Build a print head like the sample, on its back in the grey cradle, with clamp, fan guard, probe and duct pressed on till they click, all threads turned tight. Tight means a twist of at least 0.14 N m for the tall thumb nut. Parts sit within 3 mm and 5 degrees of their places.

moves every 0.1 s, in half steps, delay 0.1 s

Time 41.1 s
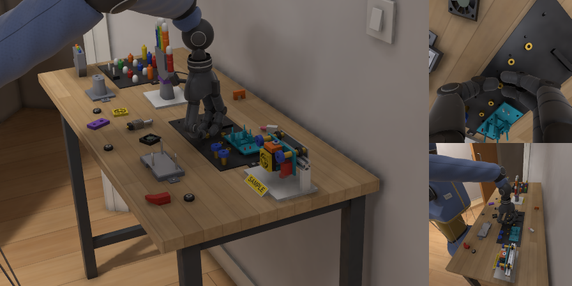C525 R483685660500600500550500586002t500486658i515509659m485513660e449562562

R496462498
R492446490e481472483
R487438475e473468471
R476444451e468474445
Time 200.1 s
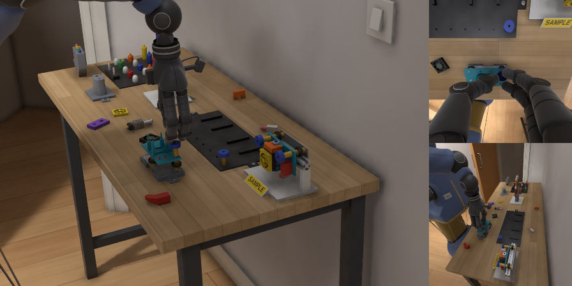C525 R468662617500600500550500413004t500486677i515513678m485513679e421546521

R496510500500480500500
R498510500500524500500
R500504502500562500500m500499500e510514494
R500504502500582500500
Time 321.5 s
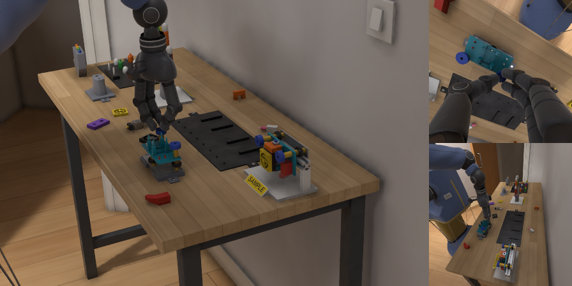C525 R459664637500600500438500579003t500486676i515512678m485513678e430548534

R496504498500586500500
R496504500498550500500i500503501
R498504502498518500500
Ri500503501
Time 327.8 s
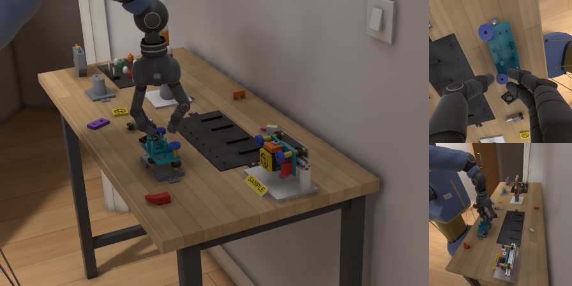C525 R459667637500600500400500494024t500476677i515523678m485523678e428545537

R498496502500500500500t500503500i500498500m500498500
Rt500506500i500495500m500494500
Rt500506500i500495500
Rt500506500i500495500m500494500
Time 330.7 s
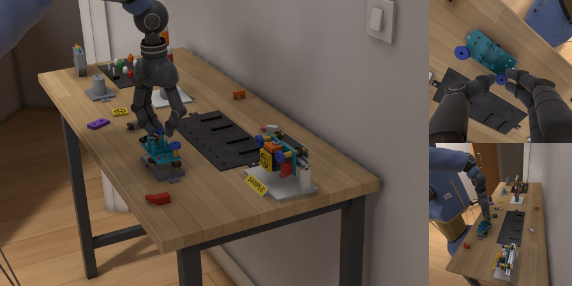C525 R459667637500600500416500554019t500479676i515520677m485521678e430548536

Rt500498500
hold
R498496500
R498494500
R498494502500474500500t500499501i500501501e494494502
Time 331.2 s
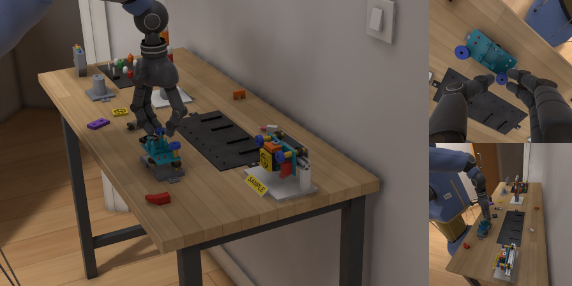C525 R459667637500600500416500554023t500477676i515522677m485523678e430548535

R498494504500440500500
R498496504500420498500t500499500
R498496504500416498500e492488506
R498498504500440500500
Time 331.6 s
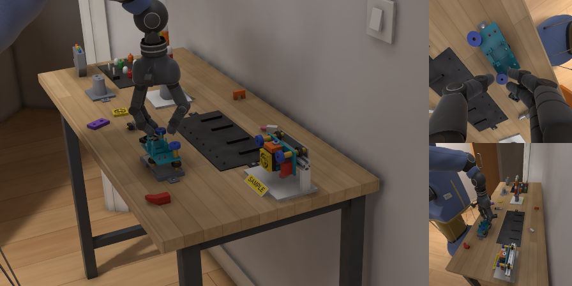C525 R459667637500600500401500512025t500476677i515523678m485523678e429546536

hold
R498498502500496500500
hold
Rt500501500i500498500m500498500
Rt500505500i500494500m500494500
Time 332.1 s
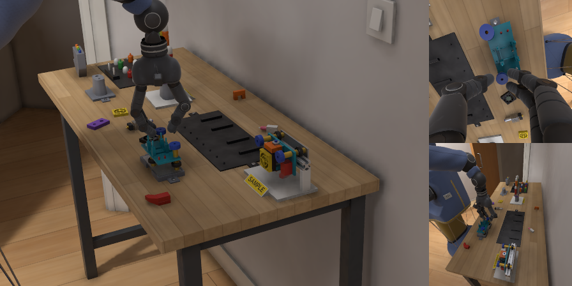C525 R459667637500600500400500493024t500476677i515523678m485523678e428545537

hold
Rt500505500i500494500m500494500
Rt500501500i500498500m500499500
Rt500505498i500495498m500496498
Rt500509496i500492497m500493497
Rt500512495i500490496m500491496
hold
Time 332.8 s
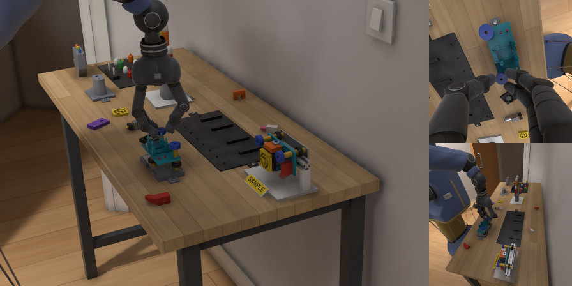C525 R459667637500600500400500493014t500480676i515518678m485518678e428545537

Rm500491497
hold
Rt500507498i500493498m500494498
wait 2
Rt500508497
R498500500500526500500
R498502500500560500500e510514494
R498502500500580500500
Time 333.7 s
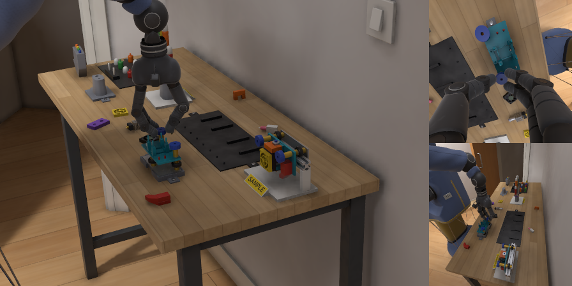C525 R459667637500600500401500514014t500480676i515517678m485517678e429546536

R498502498500584500500t500509497m500493498e512518493
R498502500500560500500t500510496i500493497
R498500502500526500500t500511496m500490497
Rt500512496i500497499m500489496
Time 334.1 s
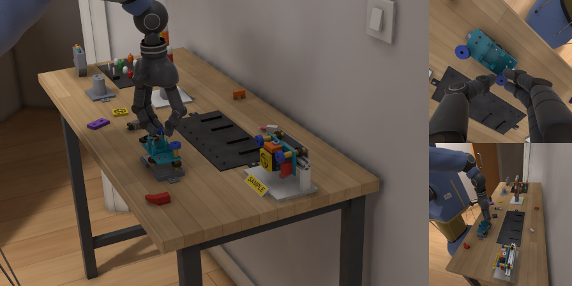C525 R459667637500600500415500553013t500480676i515513677m485519678e430547535

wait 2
Rt500510496i500498499m500490497
Rt500505499i500499500m500495499
Rt500499500i500501500m500501500
Rt500498500i500502500m500502500
Rt500497500i500503500m500503500
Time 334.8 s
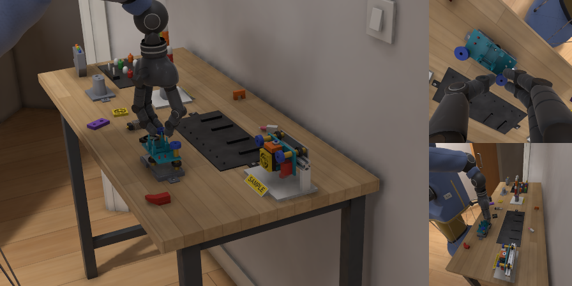C525 R459667637500600500416500554015t500479677i515514677m485520678e430548535

Rt500497500i500505501m500504500
Rt500496500i500509501
Rt500498500i500509501
Ri500508501
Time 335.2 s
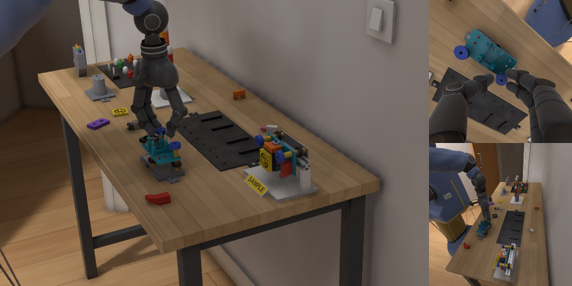C525 R459668637500600500416500554025t500475677i515521678m485524678e430548535

Ri500503501
Ri500500501
Ri500499500
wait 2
R498490502
R498480502
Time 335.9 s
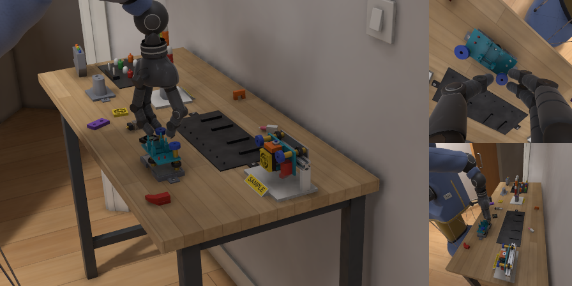C525 R459668637500600500416500554027t500474677i515524678m485524678e430548535

R498472502
R498470502
R498480502
R498492502
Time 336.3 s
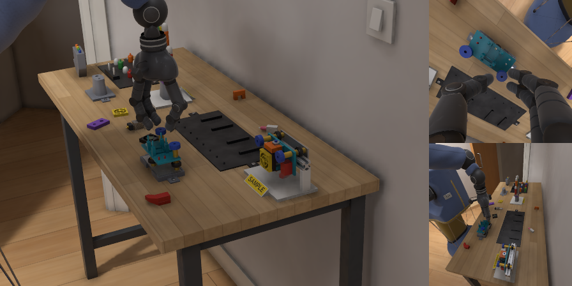C525 R459662637500600500416500554027t500474677i515524678m485524678e428546535

hold
hold
R510486508500496500500
R525476515500488500500e497488520
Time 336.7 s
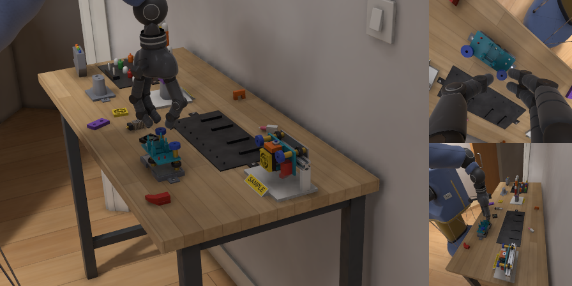C525 R460661637500600500415500553027t500474677i515524678m485524678e428545535

R545482526498468500500
R562492535498450498500
R574498539500438498500
R576498538500434498500e515494559
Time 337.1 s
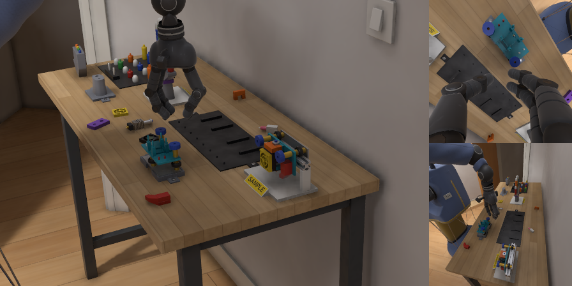C525 R471659643500600499404500528027t500474677i515524678m485524678e429543543

R574496537500434498500e511490567
R574494539500432498500e515498565
R576496540500432498500e531520557
R576498540500434498500e531522557
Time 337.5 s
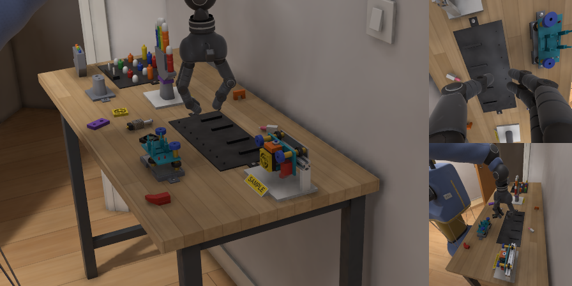C525 R488659651499600500403499477027t500474677i515524678m485524678e432542557

R576498540500434498500e531524559
R574496541500432496500e529526561
R574498539500432496500e525522569
R576500540500434498500e529528569
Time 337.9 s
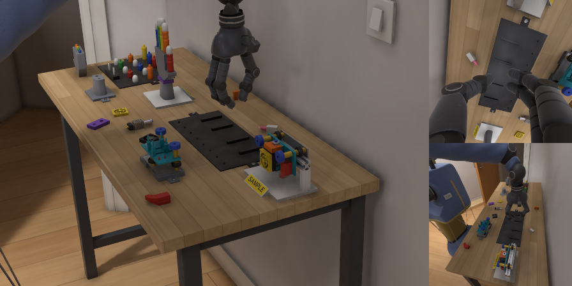C525 R507659661499600500430499428027t500474677i515524678m485524678e439547575

R572512539500434498500e531536569
R568528535500438498500e537550562
R551544528500458498500e538554546
R533554518500480496500
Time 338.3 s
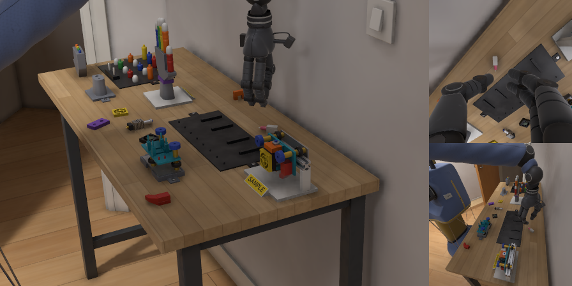C525 R521664668499600500464499407027t500474677i515524678m485524678e444553586

R514550509
R504534504
R498516502
R498504502500500500500
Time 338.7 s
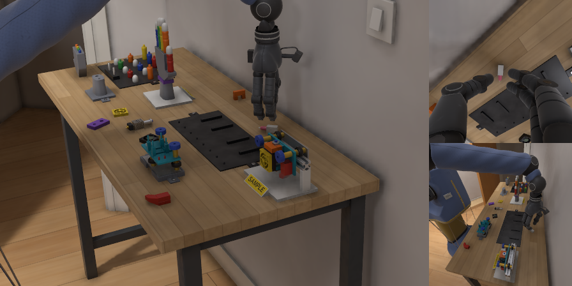C525 R524674670500600500469500405027t500474677i515524678m485524678e449561589

R496500502
hold
hold
hold
R498516500
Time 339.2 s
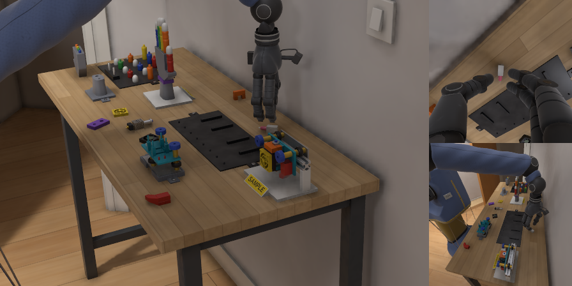C525 R524674670500600500469500405027t500474677i515524678m485524678e450561589

R498536500e522538493
R498540500e529550487
R498530500e522540491
R498514502
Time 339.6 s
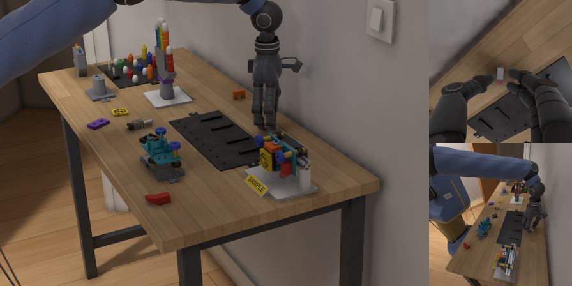C525 R524681669500600500469500405027t500474677i515524678m485524678e454568587

R496504502
hold
hold
hold
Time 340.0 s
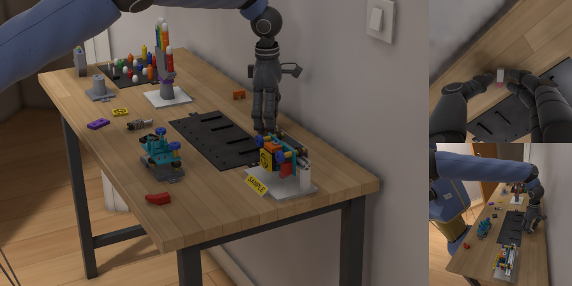C525 R524683669500600500469500405027t500474677i515524678m485524678e454568586

Rt500506500i500495500m500494500
hold
Rt500506500i500495500m500494500
Rt500506500i500494500m500494500
Rt500506500i500495500m500494500
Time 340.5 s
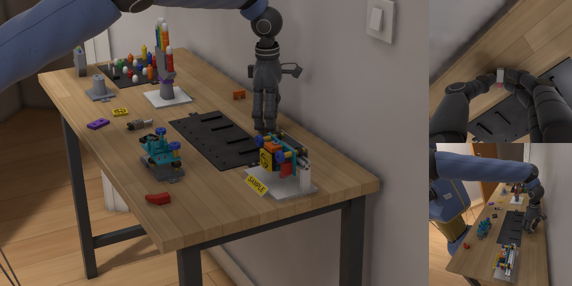C525 R524683669500600500469500405016t500480677i515520678m485519678e454568586

Rt500506500i500494500m500494500
Rt500502499i500498499m500498499
Rt500504497i500496498m500496498
Rt500506497
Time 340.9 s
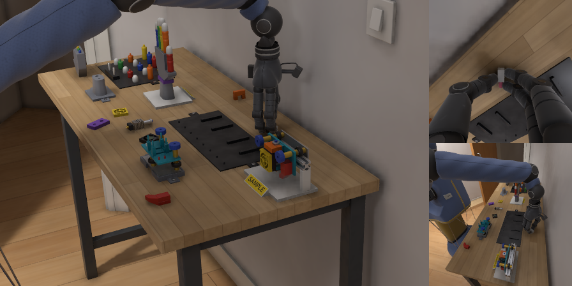C525 R524683669500600500469500405009t500484678i515516679m485515679e454568586

Ri500495498m500495498
hold
hold
R498480502
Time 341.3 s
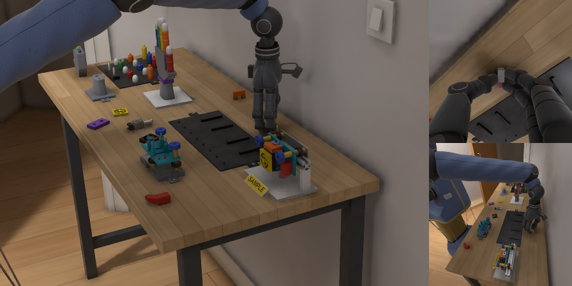C525 R524683669500600500469500405008t500484677i515516678m485514678e454568586

R498460502
R496438502
R492426498
R476416491500494500500
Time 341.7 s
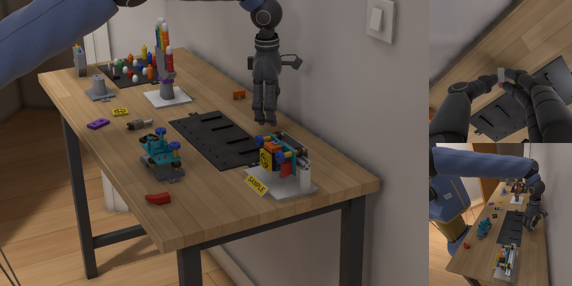C525 R524673669500600500469500405008t500484677i515516678m485514678e451563586

R457416480498486500500
R431438469498480500500
R410466460498476500500
R402488454498474502500e469466429
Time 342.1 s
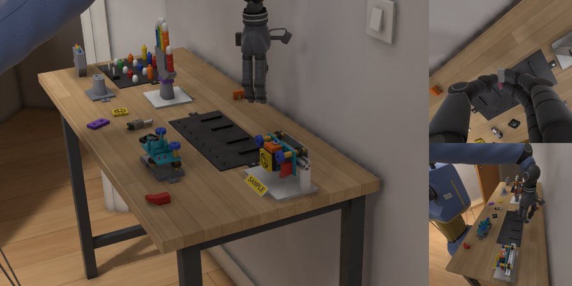C525 R513659664501600499480500402008t500484677i515516678m485514678e443552575

R400496453496474502500
R398500455496474502500
R398500455498474502500
R400500453498474502500
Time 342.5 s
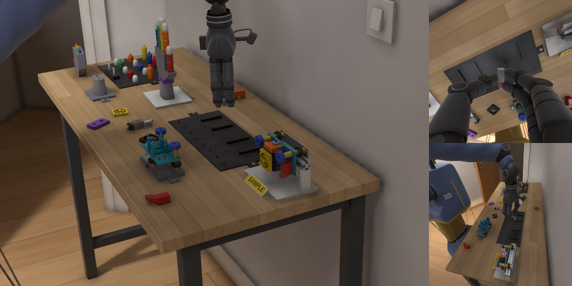C525 R494658655502600498497498400008t500484677i515516678m485514678e437546563

R398498453498474502500e471484439
R398498455496474504500e469484443
R400500455496474504500e471490443
R402500455498474504500e471492443
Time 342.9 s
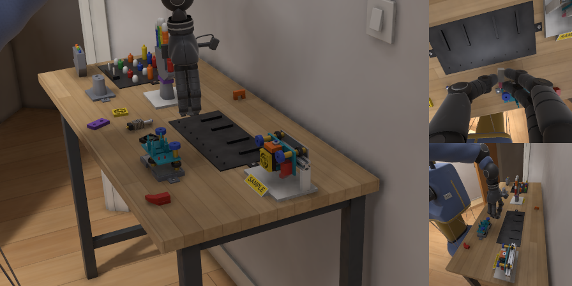C525 R470658643502600496519496402008t500484677i515516678m485514678e428542545

R404502458498474504500e471494445
R420514464498480502500
R441528475498488502500
R470534489
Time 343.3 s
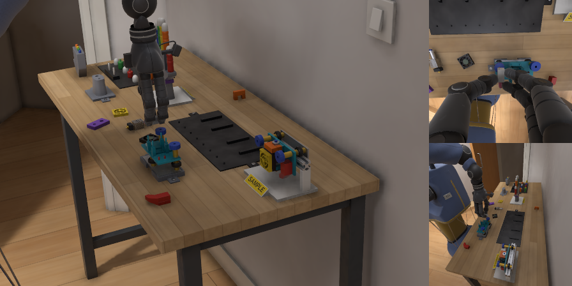C525 R453659635503600496534495406008t500484677i515516678m485514678e423541536

R490532498
R498518502
R498506502
hold
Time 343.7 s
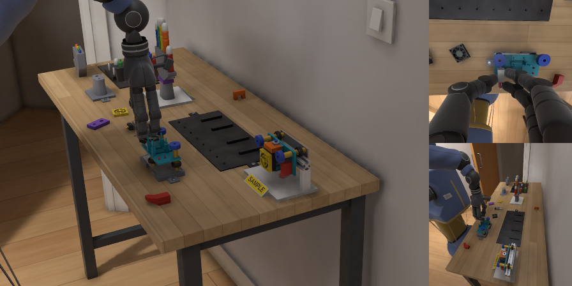C525 R450666633502600495536495407008t500484677i515516678m485514678e426544535

hold
hold
R498500500502500500500
R498502498504500502500
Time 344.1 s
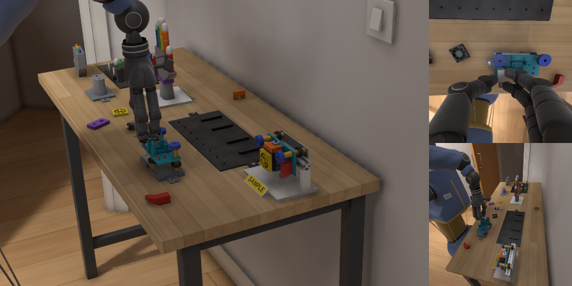C525 R450666633501600495536495407008t500484677i515516678m485514678e426544535

R498506496
R498508500
R498508502
R498508502
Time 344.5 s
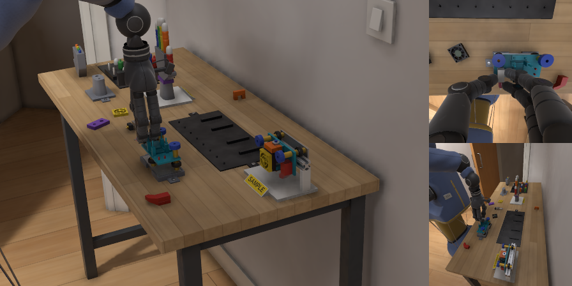C525 R450668633500600497536497407008t500484677i515516678m485514678e427546533

hold
hold
R496498502
hold
hold
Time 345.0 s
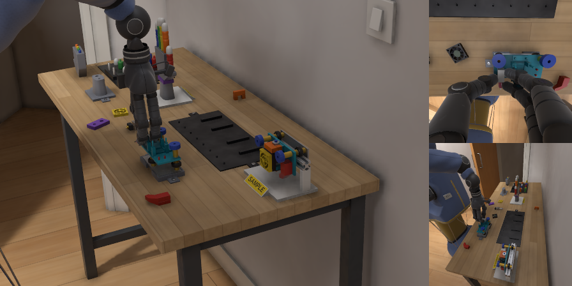C525 R450669632500600497536497407008t500484677i515516678m485514678e427546533

hold
R498498500498502500500e500496506
R498500502496504500500
R498500502
R500502502
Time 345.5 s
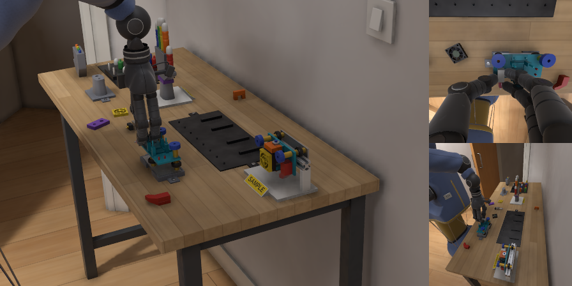C525 R449670633500600495535496406008t500484677i515516678m485514678e428545535

hold
R498502502
hold
R498502502
